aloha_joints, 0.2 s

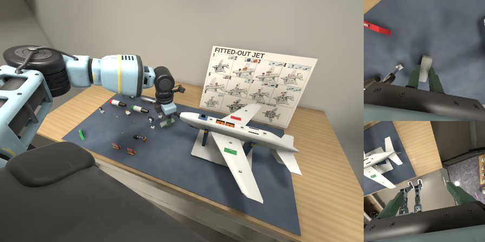R joints 151 57 -86 105 -63 114 -125, 421 -304 363, 0 0 -100, 0 -100 0, 110. L joints 124 49 -111 93 93 -73 9, 542 305 36, 0 0 -100, -56 -83 0, 22. Torso joints 388. Base. Head 29 46. Camera 192 39 491, 61 33 -72, 48 -88 0
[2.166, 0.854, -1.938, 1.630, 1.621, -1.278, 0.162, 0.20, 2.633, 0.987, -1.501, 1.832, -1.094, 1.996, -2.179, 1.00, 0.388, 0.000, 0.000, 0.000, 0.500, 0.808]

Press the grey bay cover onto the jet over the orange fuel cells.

[2.225, 0.866, -1.913, 1.646, 1.664, -1.348, 0.140, 0.00, 2.632, 0.988, -1.501, 1.834, -1.095, 1.995, -2.179, 1.00, 0.388, 0.000, 0.000, 0.000, 0.499, 0.806]
